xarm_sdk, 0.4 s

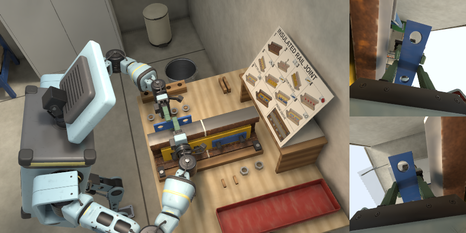R 508 1 263, 0 100 0, -1 0 -100, 50. L 482 14 263, 1 -100 1, 1 1 100, 50. Base. Camera 456 -765 1316, 4 61 -79, 97 -22 -12
right.set_servo_cartesian([508.4, 0.5, 263.1, -90.0, 0.3, 0.0])
right.set_gripper_position(384)
left.set_servo_cartesian([482.0, 13.7, 263.2, 89.7, 0.7, 0.8])
left.set_gripper_position(384)
base.move(0.0, 0.0, 0.0)

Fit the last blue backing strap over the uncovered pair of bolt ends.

right.set_servo_cartesian([508.1, 0.5, 263.8, -89.9, 0.3, 0.0])
right.set_gripper_position(268)
left.set_servo_cartesian([482.0, 13.7, 263.1, 89.5, 0.6, 0.8])
left.set_gripper_position(554)
base.move(0.2, 0.1, 0.0)
